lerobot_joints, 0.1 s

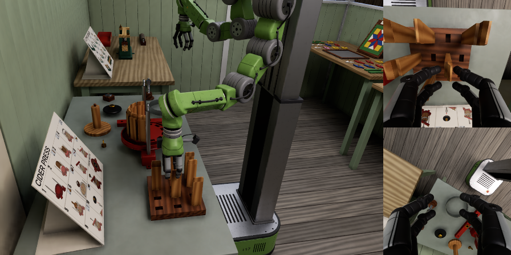R joints 62 -27 89 55 106 163 -78, 258 -530 332, 0 0 -100, -53 85 0, 50, tips 18 -33 147, 18 33 147, -18 33 146, -18 -32 146. L joints 30 3 31 65 138 123 17, 460 418 140, -1 0 -100, 0 100 0, 22, tips 19 19 146, 18 -19 146, -18 -18 147, -18 19 147. Torso joints 823. Base. Camera 591 1223 765, -20 -85 -48, -98 20 6
{"right_j1.pos": 62.0, "right_j2.pos": -26.7, "right_j3.pos": 89.3, "right_j4.pos": 55.2, "right_j5.pos": 106.3, "right_j6.pos": 163.3, "right_j7.pos": -77.7, "right_grip.pos": 40, "right_thumb_x.pos": 18.4, "right_thumb_y.pos": -33.1, "right_thumb_z.pos": 146.6, "right_index_x.pos": 18.4, "right_index_y.pos": 32.9, "right_index_z.pos": 146.8, "right_middle_x.pos": -18.4, "right_middle_y.pos": 33.0, "right_middle_z.pos": 146.4, "right_ring_x.pos": -18.4, "right_ring_y.pos": -32.5, "right_ring_z.pos": 146.3, "left_j1.pos": 30.3, "left_j2.pos": 2.8, "left_j3.pos": 31.2, "left_j4.pos": 64.6, "left_j5.pos": 137.6, "left_j6.pos": 122.8, "left_j7.pos": 16.9, "left_grip.pos": 18, "left_thumb_x.pos": 18.7, "left_thumb_y.pos": 19.0, "left_thumb_z.pos": 146.4, "left_index_x.pos": 18.4, "left_index_y.pos": -19.3, "left_index_z.pos": 146.4, "left_middle_x.pos": -18.4, "left_middle_y.pos": -18.5, "left_middle_z.pos": 147.0, "left_ring_x.pos": -18.4, "left_ring_y.pos": 18.9, "left_ring_z.pos": 146.8, "t1.pos": 823.0, "forward.pos": 0.0, "left.pos": 0.0, "turn_left.pos": 0.0}

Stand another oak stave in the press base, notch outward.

{"right_j1.pos": 62.1, "right_j2.pos": -26.7, "right_j3.pos": 89.3, "right_j4.pos": 55.2, "right_j5.pos": 106.3, "right_j6.pos": 163.3, "right_j7.pos": -77.8, "right_grip.pos": 40, "right_thumb_x.pos": 18.4, "right_thumb_y.pos": -33.1, "right_thumb_z.pos": 146.6, "right_index_x.pos": 18.4, "right_index_y.pos": 33.3, "right_index_z.pos": 146.7, "right_middle_x.pos": -18.4, "right_middle_y.pos": 33.4, "right_middle_z.pos": 146.4, "right_ring_x.pos": -18.4, "right_ring_y.pos": -32.4, "right_ring_z.pos": 146.2, "left_j1.pos": 30.4, "left_j2.pos": 2.9, "left_j3.pos": 29.9, "left_j4.pos": 64.7, "left_j5.pos": 138.9, "left_j6.pos": 120.6, "left_j7.pos": 18.1, "left_grip.pos": 18, "left_thumb_x.pos": 18.6, "left_thumb_y.pos": 18.2, "left_thumb_z.pos": 146.2, "left_index_x.pos": 18.4, "left_index_y.pos": -19.2, "left_index_z.pos": 146.5, "left_middle_x.pos": -18.4, "left_middle_y.pos": -18.5, "left_middle_z.pos": 147.0, "left_ring_x.pos": -18.4, "left_ring_y.pos": 19.0, "left_ring_z.pos": 146.8, "t1.pos": 823.1, "forward.pos": -0.1, "left.pos": -0.1, "turn_left.pos": 0.0}
